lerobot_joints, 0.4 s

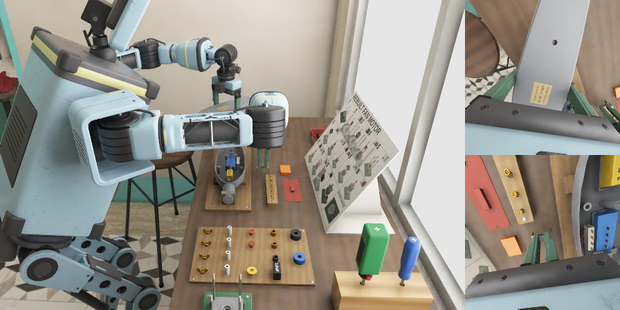R joints 121 30 -105 87 -88 77 3, 558 -163 31, -1 -1 -100, -80 59 0, 11. L joints 120 22 -87 75 -90 93 -114, 597 122 126, 0 0 -100, 22 -98 0, 100. Torso joints 375. Base. Camera -166 -1051 716, 49 72 -49, 83 -56 0
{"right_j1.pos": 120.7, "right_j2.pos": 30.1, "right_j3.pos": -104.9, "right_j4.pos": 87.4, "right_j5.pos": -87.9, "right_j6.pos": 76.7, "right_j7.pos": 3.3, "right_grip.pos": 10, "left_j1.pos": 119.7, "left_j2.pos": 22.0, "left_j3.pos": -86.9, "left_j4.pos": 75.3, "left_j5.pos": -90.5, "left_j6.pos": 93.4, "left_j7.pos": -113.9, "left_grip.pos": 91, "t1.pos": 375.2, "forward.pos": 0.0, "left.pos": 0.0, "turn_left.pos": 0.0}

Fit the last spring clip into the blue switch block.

{"right_j1.pos": 126.6, "right_j2.pos": 31.6, "right_j3.pos": -102.8, "right_j4.pos": 95.9, "right_j5.pos": -84.3, "right_j6.pos": 81.4, "right_j7.pos": 9.6, "right_grip.pos": 0, "left_j1.pos": 119.8, "left_j2.pos": 22.1, "left_j3.pos": -86.9, "left_j4.pos": 75.4, "left_j5.pos": -90.4, "left_j6.pos": 93.5, "left_j7.pos": -113.9, "left_grip.pos": 82, "t1.pos": 374.9, "forward.pos": 0.1, "left.pos": 0.1, "turn_left.pos": 0.0}
